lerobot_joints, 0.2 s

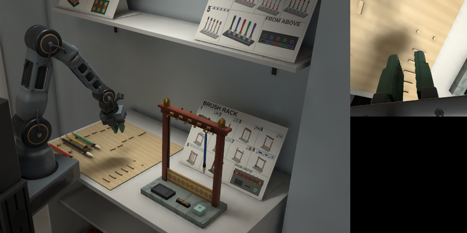R joints 22 9 136 4 14 -45, 411 -141 176, 35 -12 -93, 27 -94 23, 18. Torso joints 496. Base. Camera -915 -1003 986, 82 37 -43, 42 -91 2
{"j1.pos": 22.4, "j2.pos": 9.0, "j3.pos": 135.6, "j4.pos": 4.4, "j5.pos": 13.8, "j6.pos": -44.7, "grip.pos": 19, "t1.pos": 496.3, "forward.pos": 0.0, "left.pos": 0.0, "turn_left.pos": 0.0}

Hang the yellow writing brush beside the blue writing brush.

{"j1.pos": 16.9, "j2.pos": 12.5, "j3.pos": 131.9, "j4.pos": 6.3, "j5.pos": 19.4, "j6.pos": -48.0, "grip.pos": 19, "t1.pos": 496.3, "forward.pos": 0.0, "left.pos": 0.0, "turn_left.pos": 0.0}
